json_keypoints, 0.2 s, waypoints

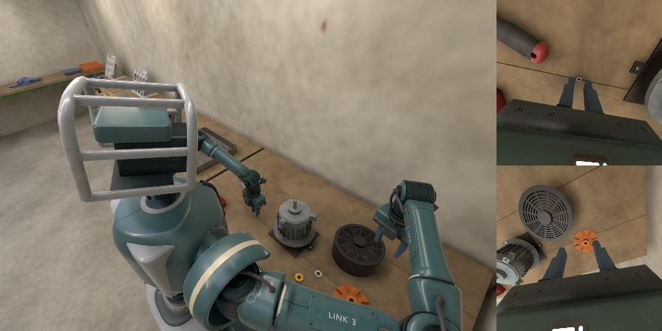R 476 -361 253, 0 1 -100, -16 -99 -1, 50. L 399 155 33, 1 -1 -100, 1 -100 1, 18. Base. Camera -29 -423 869, 46 64 -61, 76 -64 -10
{"right": {"points": [475.9, -362.7, 372.7, 481.9, -327.0, 253.0, 470.6, -395.9, 252.3]}, "left": {"points": [397.6, 156.4, 153.3, 398.6, 136.3, 33.5, 398.4, 174.7, 33.2]}, "base": [0.0, 0.0, 0.000]}

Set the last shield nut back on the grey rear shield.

{"left": {"points": [397.1, 156.9, 143.6, 398.3, 135.9, 23.9, 397.7, 174.2, 23.3]}, "base": [-0.1, 0.0, 0.000]}
